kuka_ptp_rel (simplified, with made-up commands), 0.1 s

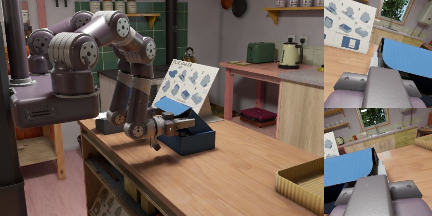R joints -26 67 40 89 32 -103 11, 505 -97 125, 100 -8 -2, -8 -100 -5, 6. L joints -21 66 43 88 22 -104 10, 511 108 123, 100 1 -3, 2 -100 6, 6. Torso joints 852. Base. Camera -184 -1110 516, 47 84 -26, 87 -49 -1

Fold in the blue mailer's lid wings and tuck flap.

R: PTP_REL {A1 0.01, A2 0.05, A3 -0.03, A4 -0.07, A5 -0.01, A6 0.05, A7 -0.03}
R: GRIP(0.0)
L: PTP_REL {A1 -0.03, A2 0.12, A3 0.02, A4 -0.11, A5 0.03, A6 -0.12, A7 0.02}
L: GRIP(0.0)
